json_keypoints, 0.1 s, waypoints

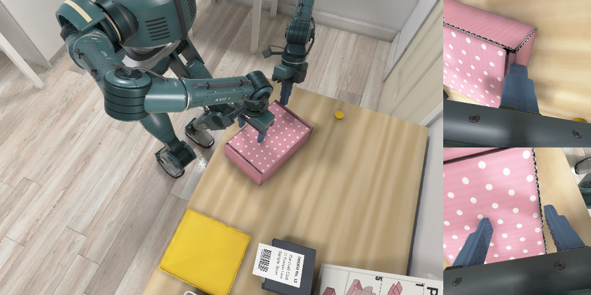R 454 -44 91, -2 1 -100, -100 4 2, 65. L 459 114 85, 21 -39 -90, 14 92 -37, 0. Base. Camera 723 -426 865, -34 32 -88, 74 67 -4
{"right": {"points": [457.2, -44.7, 210.8, 497.0, -45.5, 89.9, 412.0, -42.2, 91.8]}, "left": {"points": [433.3, 160.6, 192.7, 460.4, 122.8, 81.6, 457.6, 104.5, 89.0]}, "base": [0.0, 0.0, 0.000]}

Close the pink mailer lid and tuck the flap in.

{"right": {"points": [460.0, -44.8, 205.1, 497.5, -45.6, 83.4, 412.5, -42.2, 87.0]}, "left": {"points": [433.8, 161.3, 187.6, 460.1, 124.5, 76.0, 457.4, 106.1, 83.2]}, "base": [-0.1, -0.1, 0.000]}
